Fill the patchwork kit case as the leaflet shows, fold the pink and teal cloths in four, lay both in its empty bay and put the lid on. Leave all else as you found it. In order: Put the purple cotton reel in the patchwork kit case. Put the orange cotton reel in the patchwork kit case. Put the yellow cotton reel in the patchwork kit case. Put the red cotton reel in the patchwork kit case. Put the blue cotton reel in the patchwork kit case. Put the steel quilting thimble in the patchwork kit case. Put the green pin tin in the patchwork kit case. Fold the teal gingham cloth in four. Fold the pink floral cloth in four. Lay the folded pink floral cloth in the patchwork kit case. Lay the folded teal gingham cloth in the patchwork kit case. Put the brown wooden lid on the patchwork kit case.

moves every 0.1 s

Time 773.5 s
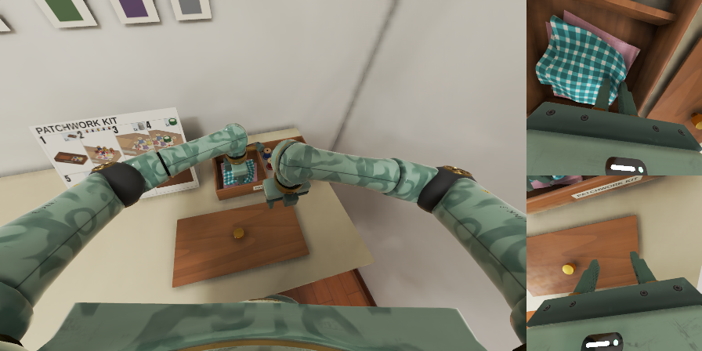C553 R508620314496599511596501529055e583572297 L475638350499600502526502404015e423573299 E501553

R450509477505487502500e461516503 L501482495496500499500
R450510477506487502500 L498468497
R451509477506487502500 L494457499499500500500
R455508478505488502500 L480459500
R461507481504490502500 L465467500
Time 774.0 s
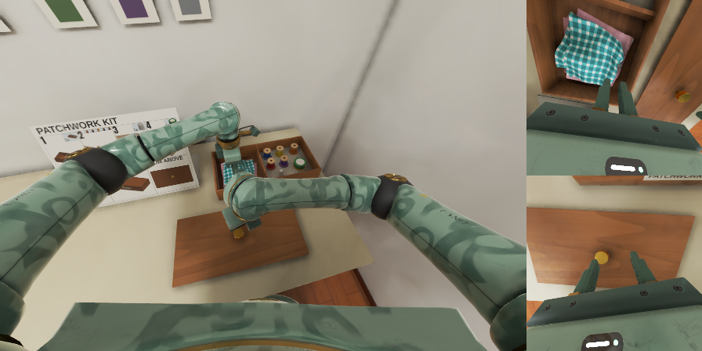C553 R483625303489598518587500550055e562579297 L470621350500600500526500403015e417566301 E501553

R471505487503493502500 L456479499
R482503491502496501500 L457489499
R492501495501498501500 L467495500
L480498500
R501500500 L491499500
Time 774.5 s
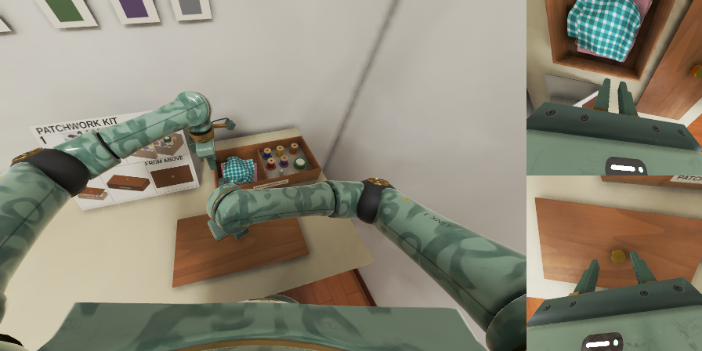C553 R476627299487597520584500554055e555581296 L453617350500600500526500403015e403562297 E501553

hold
hold
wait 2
R501504500
R502510500 L500499499
R503518499
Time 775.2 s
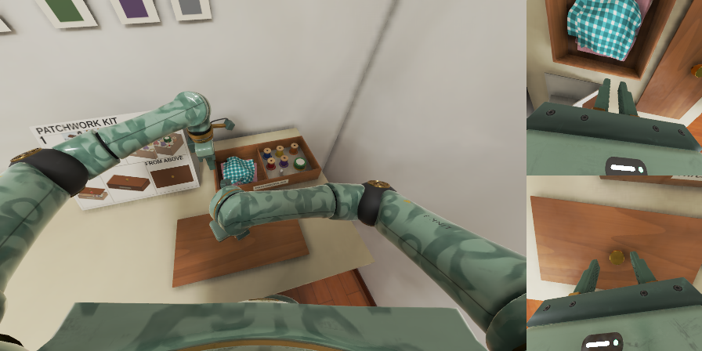C553 R477630300487597520584500554055e555582295 L453617349500600500526500403015e403562297 E501553

R503523499
R502524499
R501523499
R501518500
R501513500
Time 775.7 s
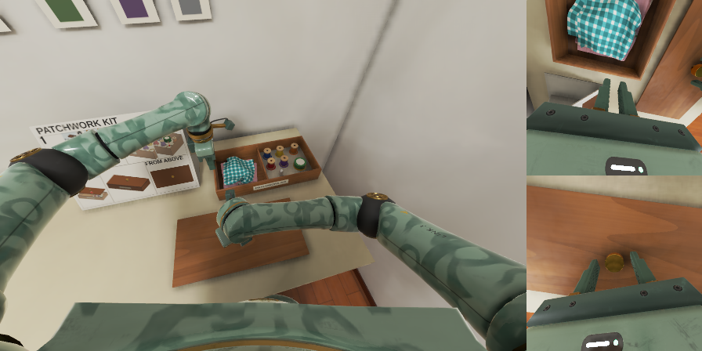C553 R478641300487597520584500554055e557588291 L453617349500600500526500403015e403562297 E501553

R500506499
R500502499
hold
hold
R500499500500500500460
R500499500500500500460
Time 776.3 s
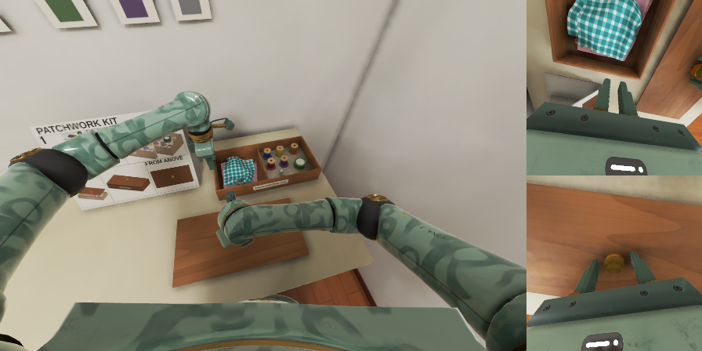C553 R478642299487597520584500554050e557588290 L453617349500600500526500403015e403562297 E501553

R500499500500500500460
R500500499500500500490
R500500499500500500490
R500500499500500500490
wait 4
L505502501500500500515
L512504503
